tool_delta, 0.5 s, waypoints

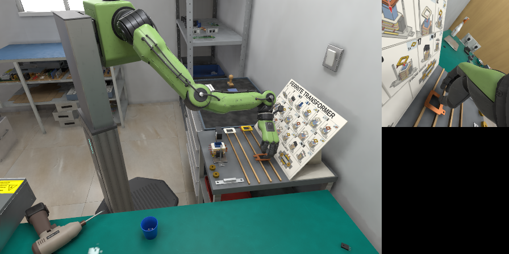R 305 625 763, -12 99 -4, 15 -2 -99, 16, tips 15 31 124, 24 61 126, 6 61 125, -10 40 66. Base. Camera 1519, 0 54 84, 100 1 0

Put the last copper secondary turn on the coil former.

R500500500500500500499t499501501i500500499m500500500r500499500
